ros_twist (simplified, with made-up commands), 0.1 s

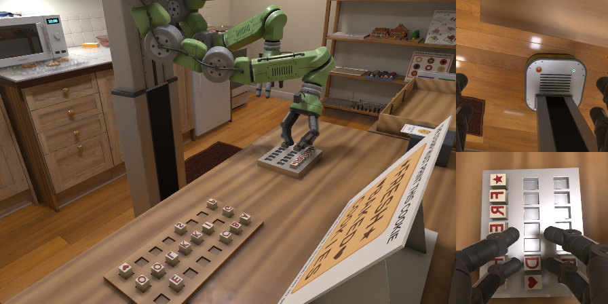R 535 -87 53, -8 -46 -88, -99 16 0, 24, tips 18 -20 147, 18 20 147, -18 20 147, -18 -20 147. L 344 182 127, 0 0 -100, 0 -100 0, 126, tips 18 74 147, 18 -74 147, -18 -74 147, -18 74 147. Base. Camera 773 -978 486, -42 78 -46, 89 46 -2

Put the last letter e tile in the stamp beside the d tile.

right_twist: {linear: {x: -0.002, y: -0.036, z: 0.060}, angular: {x: 0.00, y: 0.00, z: 0.00}}
right_gripper: {position: 0.025}
right_thumb: {thumb_x: 0.000, thumb_y: 0.000, thumb_z: 0.000}
right_index: {index_x: 0.000, index_y: 0.000, index_z: 0.000}
right_middle: {middle_x: 0.000, middle_y: 0.000, middle_z: 0.000}
right_ring: {ring_x: 0.000, ring_y: 0.000, ring_z: 0.000}
left_twist: {linear: {x: 0.000, y: 0.000, z: 0.000}, angular: {x: 0.00, y: 0.00, z: 0.00}}
left_gripper: {position: 0.126}
left_thumb: {thumb_x: 0.000, thumb_y: 0.000, thumb_z: 0.000}
left_index: {index_x: 0.000, index_y: 0.000, index_z: 0.000}
left_middle: {middle_x: 0.000, middle_y: 0.000, middle_z: 0.000}
left_ring: {ring_x: 0.000, ring_y: 0.000, ring_z: 0.000}
cmd_vel: {linear: {x: 0.000, y: 0.000}, angular: {z: 0.00}}
